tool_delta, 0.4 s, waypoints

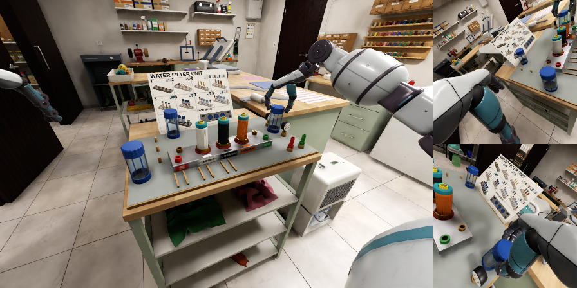R 290 258 747, 0 100 0, -79 0 61, 60, tips 22 19 153, 33 100 155, 9 100 155. L -445 167 344, 1 100 1, -14 1 -99, 119, tips 21 14 152, 30 -130 154, 6 -130 154. Camera 392, 0 52 85, 100 0 0

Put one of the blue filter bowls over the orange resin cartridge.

R500500500500500500493t500503500i500494500m500494500 L500500500
